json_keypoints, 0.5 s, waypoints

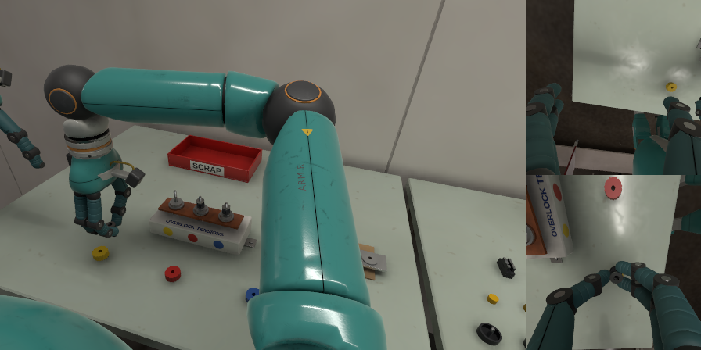R 394 101 95, 0 0 -100, -99 12 0, 6, tips 0 -11 145, 12 11 146, -12 12 147. L 430 319 180, 0 0 -100, 0 -100 0, 126, tips 0 75 145, 12 -74 147, -12 -74 147. Base. Camera 23 -199 482, 83 9 -55, 15 -99 6
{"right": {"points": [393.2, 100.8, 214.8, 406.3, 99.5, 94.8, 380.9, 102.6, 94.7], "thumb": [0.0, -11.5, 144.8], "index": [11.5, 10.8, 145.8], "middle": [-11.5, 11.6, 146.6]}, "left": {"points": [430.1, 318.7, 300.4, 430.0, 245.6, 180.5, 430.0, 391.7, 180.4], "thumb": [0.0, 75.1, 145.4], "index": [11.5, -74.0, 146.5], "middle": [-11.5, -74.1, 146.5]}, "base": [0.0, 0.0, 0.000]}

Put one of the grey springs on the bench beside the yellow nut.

{"right": {"points": [391.5, 102.0, 140.8, 401.2, 101.5, 20.8, 381.4, 103.9, 20.8], "thumb": [0.0, -5.0, 142.1], "index": [11.5, 6.1, 144.2], "middle": [-11.5, 5.0, 144.3]}, "left": {"points": [430.5, 318.3, 300.4, 430.4, 245.3, 180.4, 430.4, 391.4, 180.4]}, "base": [0.4, -0.2, 0.000]}
